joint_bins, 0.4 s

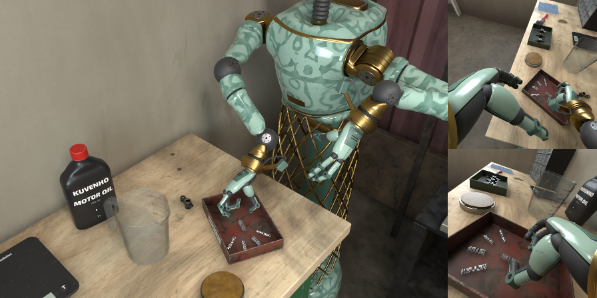R joints 84 -13 56 70 40 63 -32, 472 97 39, 26 38 -89, 89 -45 7, 30, tips 13 10 91, 13 68 91, 5 37 61. L joints 155 97 41 136 86 68 -81, 354 212 221, 12 -73 -67, -77 -50 40, 81, tips 13 10 103, 18 -89 104, 3 -89 105. Torso joints 745. Camera 1039 589 825, -57 -55 -61, -69 73 -1

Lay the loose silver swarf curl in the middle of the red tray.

176 171 144 206 144 149 130 91 128 128 128 128 128 128 128 128 128 129 128 128 128 128 128 128 255 128 128 128 128 128 128 128 128 128 128
